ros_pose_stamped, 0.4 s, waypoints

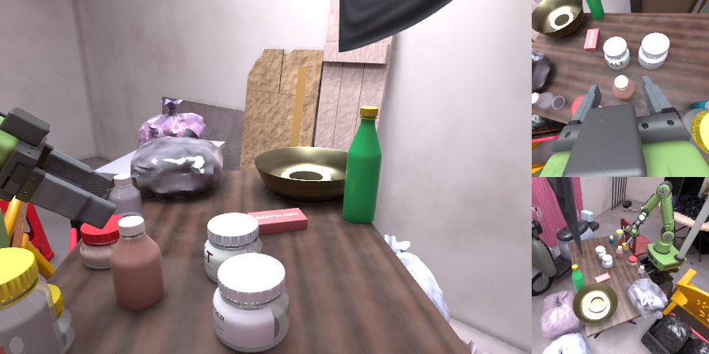R 387 -44 847, 73 31 -61, 39 -92 0, 76. Camera 567 -435 1014, 3 94 -34, 100 -3 1
pose: {position: {x: 0.3874, y: -0.0440, z: 0.8475}, orientation: {x: -0.881, y: -0.176, z: -0.430, w: 0.088}}
gripper: {position: 0.0761}

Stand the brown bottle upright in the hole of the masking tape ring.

pose: {position: {x: 0.4176, y: -0.0303, z: 0.7856}, orientation: {x: -0.881, y: -0.176, z: -0.430, w: 0.088}}
